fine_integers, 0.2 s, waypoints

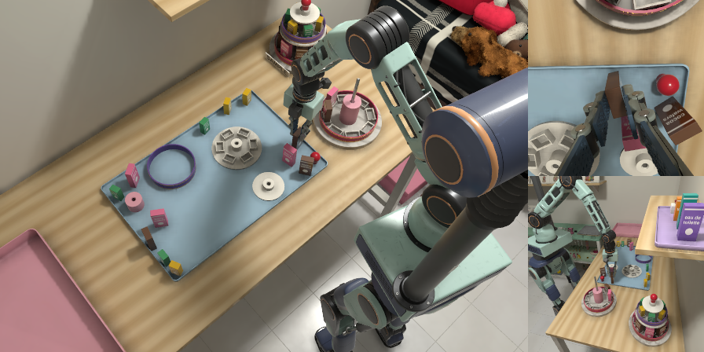R 507 90 84, 0 1 -100, -87 -49 0, 21. Base. Camera -231 583 1374, 44 -22 -87, -43 -90 2
50693,8988,8427,-27050,15878,64,2060,0,0,0

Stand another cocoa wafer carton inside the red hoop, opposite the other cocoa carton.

50695,8987,8427,-27054,15869,57,1680,0,0,0
